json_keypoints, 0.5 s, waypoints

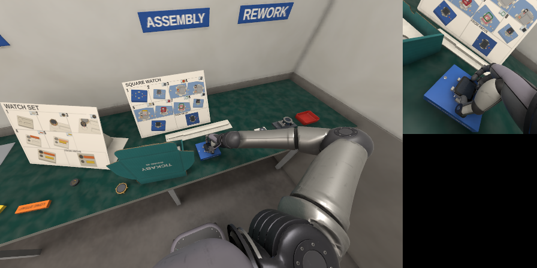R 476 -182 32, 1 32 -95, 100 -1 0, 26, tips 13 13 91, 13 66 91, 6 38 54, -8 36 48. Base. Head -19 51. Camera 123 -27 615, 60 -20 -78, -32 -95 0
{"arm": {"points": [474.9, -220.1, 145.4, 452.7, -181.4, 31.6, 498.8, -181.8, 31.8], "thumb": [13.2, 13.2, 90.7], "index": [13.1, 66.1, 91.3], "middle": [5.6, 37.7, 54.4], "ring": [-8.1, 35.8, 48.1]}, "base": [0.0, 0.0, 0.000], "head": [-0.326, 0.889]}

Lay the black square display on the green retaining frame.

{"arm": {"points": [474.8, -220.2, 145.1, 448.8, -181.5, 31.3, 502.3, -182.0, 31.6], "thumb": [13.2, 8.3, 92.2], "index": [13.1, 70.5, 92.8], "middle": [5.6, 36.7, 58.4], "ring": [-8.1, 34.8, 51.1]}}
